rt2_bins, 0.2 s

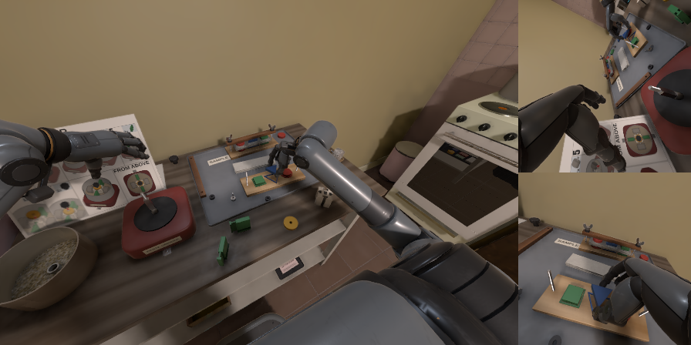R 523 -280 70, 2 33 -94, 98 -20 -4, 22, tips 17 19 124, 26 72 125, 6 44 70, -13 41 63. L 599 158 197, 51 10 -86, -31 95 -8, 96, tips 17 13 122, 29 -106 123, 6 -107 125, -18 -107 121. Base. Camera 124 -34 509, 65 -29 -70, -41 -91 0

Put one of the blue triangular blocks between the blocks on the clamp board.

0 127 126 113 128 130 128 235 128 128 128 128 128 128 128 128 128 128 128 128 128 128 128 128 128 128 0 128 128 128 128 128 128 128 128 128 128 128 128 128 128 128
